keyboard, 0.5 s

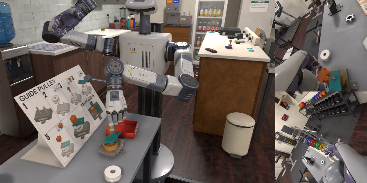R -272 68 875, 33 20 -92, -89 38 -23, 96, tips 15 -12 123, 21 106 124, 4 106 125, -13 107 122, -28 104 102. L -96 437 698, 0 100 0, -12 0 99, 19, tips 15 -24 124, 15 -70 125, 7 -45 62, -10 -43 56, -22 -42 51. Camera 553, 0 39 92, 100 0 0

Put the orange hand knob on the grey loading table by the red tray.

L> d54 f22 w9 e28 x15 thumb 0 -3 -1 index 0 3 0
